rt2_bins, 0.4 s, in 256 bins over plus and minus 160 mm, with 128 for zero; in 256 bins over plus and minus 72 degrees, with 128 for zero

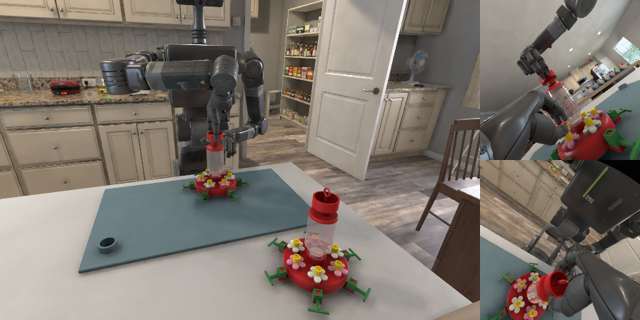R 379 -26 212, 0 0 -100, -100 7 0, 44, tips 15 16 124, 24 75 126, 6 75 125, -10 43 56, -22 42 51. L 340 4 86, 79 -25 -56, -53 16 -83, 5, tips 15 -36 125, 24 -56 125, 6 -56 125, -10 -40 66, -21 -39 59. Base. Camera 1160 -195 462, -87 29 -39, 31 95 2

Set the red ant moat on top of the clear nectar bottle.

0 127 129 122 128 128 128 177 129 128 128 128 128 128 128 128 128 128 128 128 128 128 128 128 128 128 128 128 128 218 128 127 127 128 127 129 128 128 128 128 128 128 128 128 128 128 128 128
